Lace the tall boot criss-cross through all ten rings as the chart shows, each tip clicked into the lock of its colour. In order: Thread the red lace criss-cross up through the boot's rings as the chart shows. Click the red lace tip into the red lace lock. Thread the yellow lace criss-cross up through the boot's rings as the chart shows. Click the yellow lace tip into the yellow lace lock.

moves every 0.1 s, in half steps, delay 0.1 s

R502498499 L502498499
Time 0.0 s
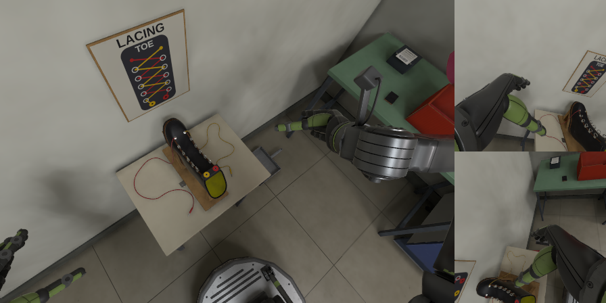C564 R548604322437566540574537556096t515488623i521606624m504606625r487607622l472604602e633578289 L433611252532557576585517451096t515512623i521394624m504394625r487393622l472396602e448658172

B502496503
B506484510
R502500501 L502498501 B513470519
B518458527
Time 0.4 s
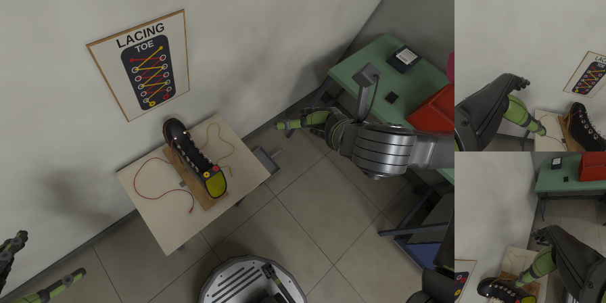C564 R547603324436566539573536558096t515488623i521606624m504606625r487607622l472604602e633578292 L434611252530557577587517453096t515512623i521394624m504394625r487393622l472396602e449658173

B521451531
B522450532
B520456529
B515466522
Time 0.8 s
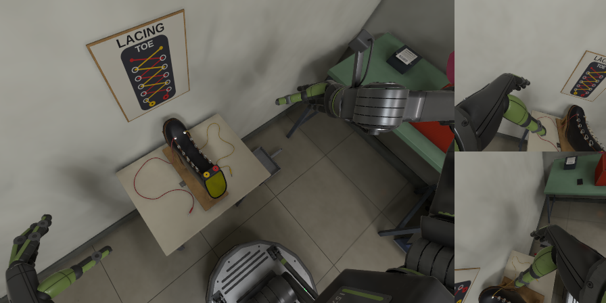C564 R549604342432566533567537564096t515488623i521606624m504606625r487607622l472604602e637578315 L443611260523558579590518461096t515512623i521394624m504394625r487393622l472396602e463658181

B509480513
hold
hold
hold
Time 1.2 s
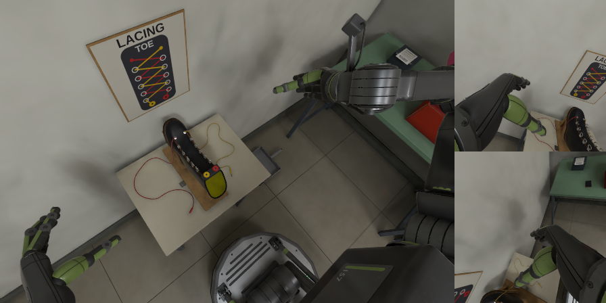C564 R548604348431566530565537566096t515488623i521606624m504606625r487607622l472604602e636578328 L444611263520557579592517464096t515512623i521394624m504394625r487393622l472396602e470658185

hold
hold
hold
hold
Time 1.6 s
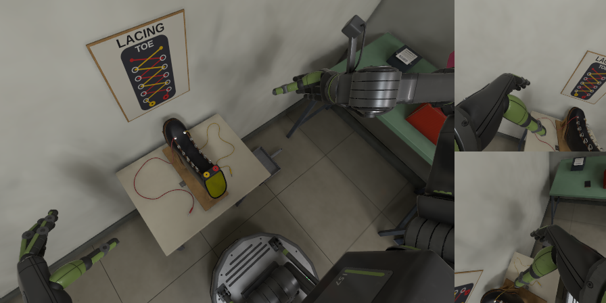C564 R548604348432566530565537566096t515488623i521606624m504606625r487607622l472604602e636578327 L444611262520557579592517464096t515512623i521394624m504394625r487393622l472396602e470658185

hold
hold
Li499500500m500504500
Li498500500m500524497r500516501l500505502
Li496500500m501551480r500543492l502529507
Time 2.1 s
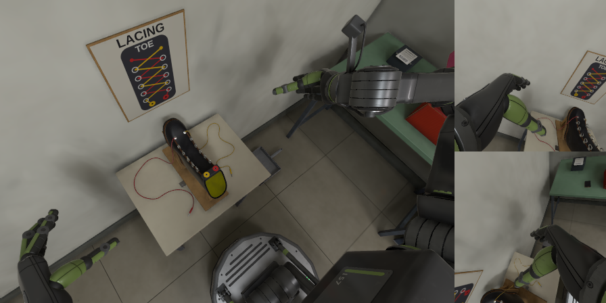C564 R548604348432566530565537566096t515488623i521606624m504606625r487607622l472604602e637578327 L444611262520557579592517464096t515512623i521394624m504394625r487393622l472396602e470658185

Li495500500m502555456r502562465l506558491
Lm502535456r503549448l507559463
Lm501513473l505534455
Lr501504479l501508466
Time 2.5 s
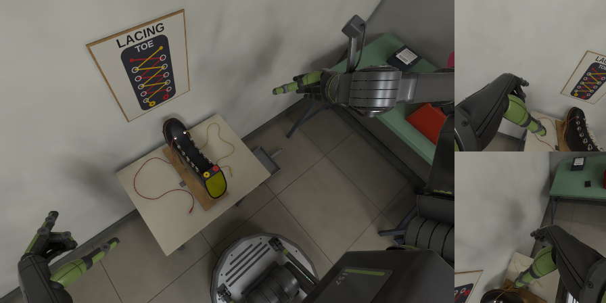C564 R548604348432566530565537566096t515488623i521606624m504606625r487607622l472604602e637578327 L444611262521557579592517464072t515512623i516395624m506454586r489456590l478453594e470658185

Lm500501495l500500489
Lr500499495l501500495
Ri499500500m500496500 Lr500500498
Ri497500500m500476497r500484501l500495502 Lr500500498
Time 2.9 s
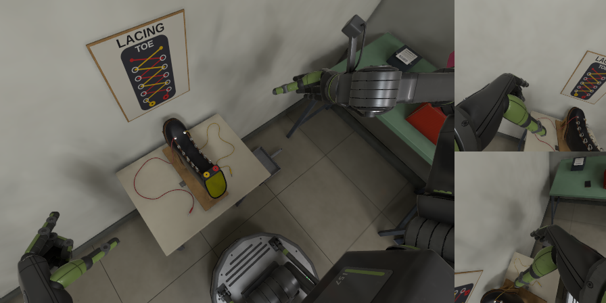C564 R548604348432566530565537566096t515488623i521606624m504606625r487607622l472604602e637578327 L444611262520557579592517464071t515512623i515396624m506456575r490460569l479462562e470658185

Ri496500500m501449480r500456492l502471507 Lr500500499l500499499
Ri495500500m502445456r502438465l506442491
Rm502465456r503452448l507441463
Rm501487473r503478457l505466455
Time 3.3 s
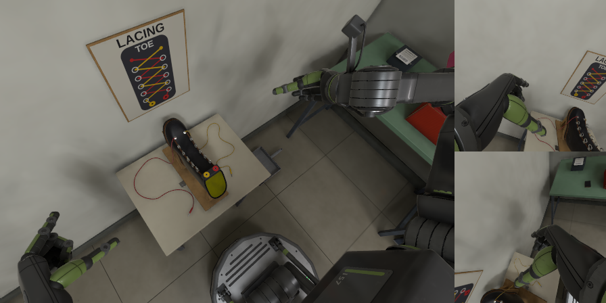C564 R548604348432566530565537566078t515488623i517605624m505556605r488562612l474573608e637578327 L444611262520557579592517464071t515512623i515396624m506456575r490460566l479461560e470658185

Rr501496479l501493468
Rm500499495l500501487
Rr500500496l500500494
hold
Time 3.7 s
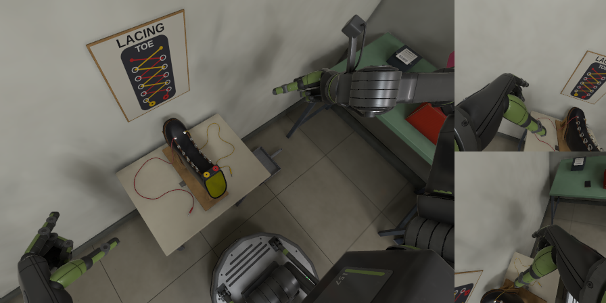C564 R548604348432566530565537566072t515488623i515605624m506544578r490540570l478539563e637578327 L444611262520557579592517464071t515512623i515396624m506456575r490460566l479461560e470658185

R499502496498500501500
R495506491493498504500
R488512483488496508500
R484520475481494512500
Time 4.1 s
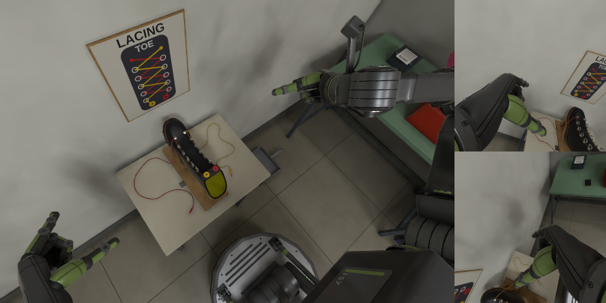C564 R547604347431566529564539566072t515488623i515605624m506544575r490540567l478539559e636578328 L444611262521557579592517464071t515512623i515396624m506456575r490460566l479461560e470658185

R479524467475492514500
R475526459468492518500
R472526450463492522500e504530507
R472522442456492526500e506536507
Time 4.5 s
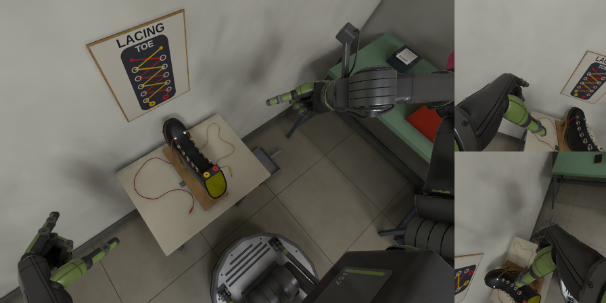C564 R542610340423562513556557560072t515488623i515605624m506544575r490540567l478539559e637582328 L444611262521557579592517464071t515512623i515396624m506456575r490460566l479461560e470658185

R470518434450492528500e511540507
R470510428442494530500e512540505
R473498425436496532500e518544503
R476484426431500535500e519548501
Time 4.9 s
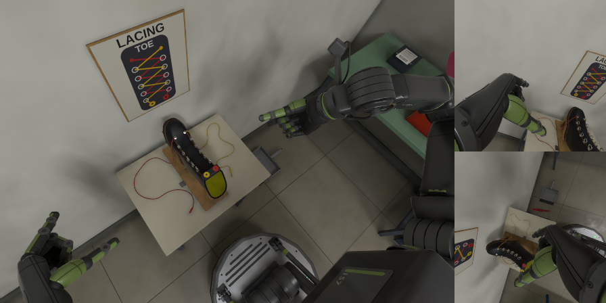C564 R535613325412546489540585535072t515488623i515605624m506544575r490540567l478539559e639590330 L444611262520557579592517464071t515512623i515396624m506456575r490460566l479461560e470658185

R479468429427502536500e518548499
R483454436421506536500e522546496
R489440449415510536500e525544492
R496428466410514533500e532548488
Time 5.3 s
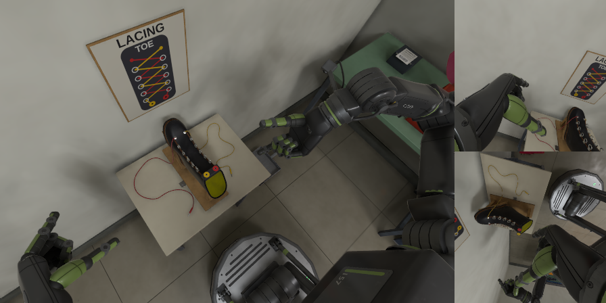C564 R530606309404511476515597484072t515488623i515605624m506544575r490540567l478539559e643599330 L444611262521557579592517464071t515512623i515396624m506456575r490460566l479461560e470658185

R504418486405518533500e529544485
R511414507403520531500e532540482
R516414531400524528500e533534479
R522422554399526524500e537536478
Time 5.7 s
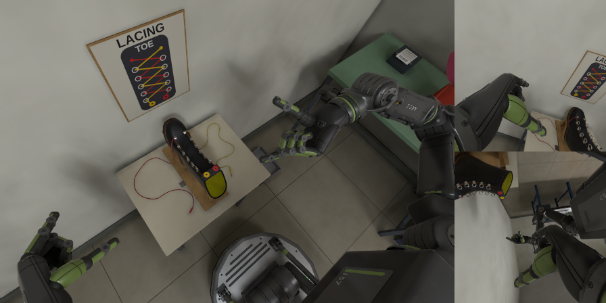C564 R530588306403476495488564424072t515488623i515605624m506544575r490540567l478539559e649608327 L444611262521557579592517464071t515512623i515396624m506456575r490460566l479461560e470658185

R528430571396526523500
R532444584396526521500
R534462592397526519500
R535482596400524514500
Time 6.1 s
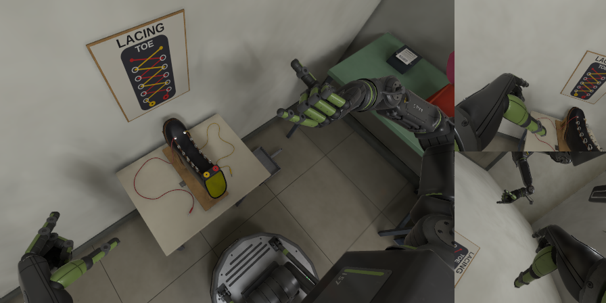C564 R536573322410473535466492406072t515488623i515605624m506544575r490540567l478539559e656614322 L444611262520557579592517464071t515512623i515396624m506456575r490460566l479461560e470658185

R537502593403522510500
R535520588404522508500
R534538579407520503500e521510481
R533552569408520500500e520508482
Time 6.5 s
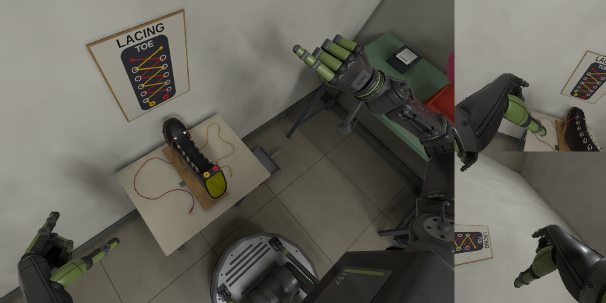C564 R544575343420503559456430443072t515488623i515605624m506544575r490540567l478539559e662617317 L444611262520557579592517464071t515512623i515396624m506456575r490460566l479461560e470658185

R532564557411518497500e518506482
R531572541415516494500e518504484
R528578525418514491500e518502484
R528580508422512490500e516500485
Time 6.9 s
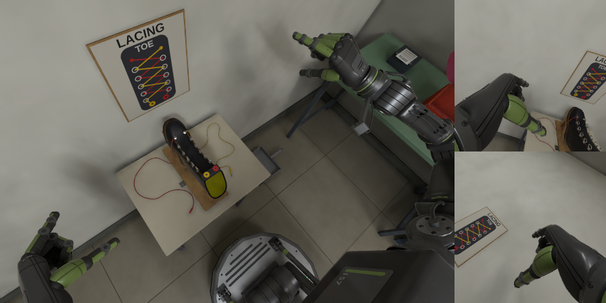C564 R551590356428544553451413504072t515488623i515605624m506544575r490540567l478539559e666618314 L444611262520557579592517464071t515512623i515396624m506456575r490460566l479461560e470658185

R525576494428510488500e515496487
R525574484431506487500e512496490
R525566474437506486500e512492490
R523560466441504484500
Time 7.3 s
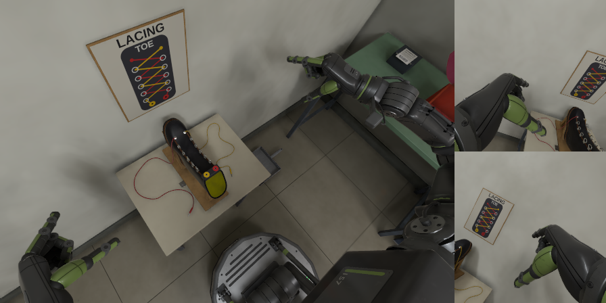C564 R557608354435572525446434552072t515488623i515605624m506544575r490540567l478539559e670618311 L444611262520557579592517464071t515512623i515396624m506456575r490460566l479461560e470658185

R521552460447502485500
R521546458452500485500e510492491
R520538456456500486500e510490491
R517530459462500486500e505490496
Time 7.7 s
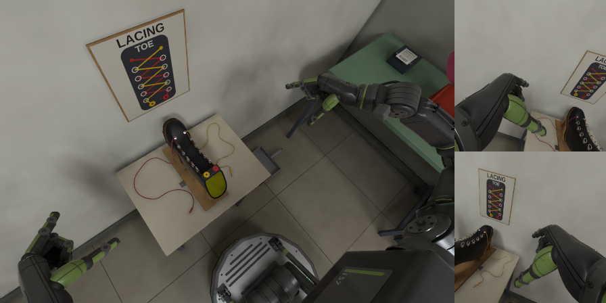C564 R563621345444583494442466574072t515488623i515605624m506544575r490540567l478539559e672617309 L444611262521557579592517464071t515512623i515396624m506456575r490460566l479461560e470658185

R516526462467498489500e503492497
R513518467472498492500e503492497
R513512473479498492500e503492497
R508508479485498492500
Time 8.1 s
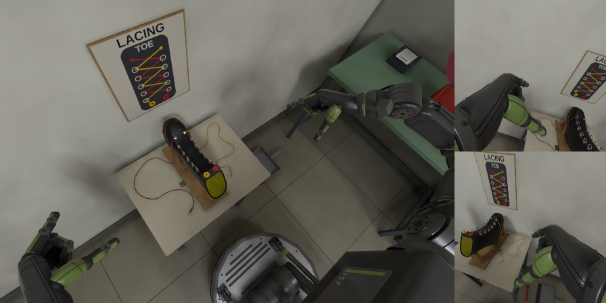C564 R566627336451583473440491579072t515488623i515605624m506544575r490540567l478539559e673616307 L444611262520557579592517464071t515512623i515396624m506456575r490460566l479461560e470658185

R506506486490498495500
R502502491493498498500
hold
R500498500
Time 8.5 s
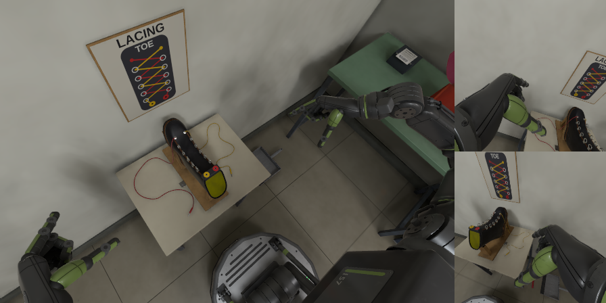C564 R568628332455582465439500579072t515488623i515605624m506544575r490540567l478539559e673615307 L444611262520557579592517464071t515512623i515396624m506456575r490460566l479461560e470658185

hold
hold
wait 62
R484502503t500509502i500485502 L502502501499504502500t500491501i500509501
R469506507498502501500t500512501i500483498 L503506503498510507500t500488501i500512501
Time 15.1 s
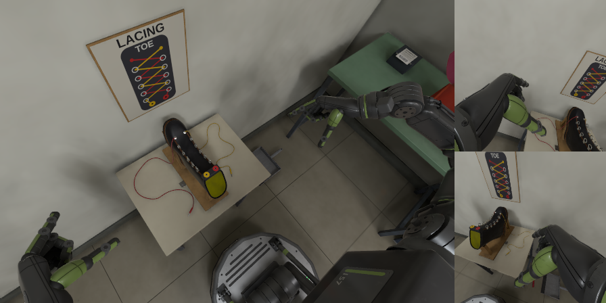C564 R568628332455582464438500579072t515488623i515605624m506544575r490540567l478539559e673615307 L444611262520557579592517464071t515512623i515396624m506456575r490460566l479461560e470658185

R455510511494502502500t500512501i500485496e487350512 L503510503498514509500t500486501i500511500
R448512514495502504500t500510498i500488485e460350518 L505512503499514511500t500489497
R441514513495500504500t500510493i501488485e441384526 L505512503499516511500t500489490i500507489
R430516517493500504500t500512485i501489488 L508514506498520513500t500487483i500512482
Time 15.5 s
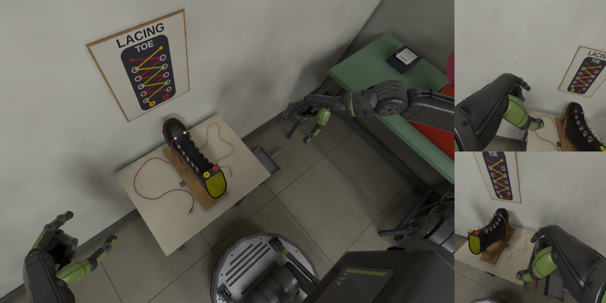C564 R560630335454580462439502579048t515502624i515585619m506544575r490540567l478539559e670588310 L446613263524560577587523456049t515497624i515410625m506456575r490460566l479461560e471659184

R411522523491502505500t500510484i501490495 L511518509495526518500i501511484
R397526525490502507500t501511488i502490499 L512522511496530522500t501489491i501509491
R390528525490500507500t501511495i501488500 L511524509496532522500t501490497i501510498
R398526522490500507500t501510498i500495500 L513522509496532522500t501490499i501512500
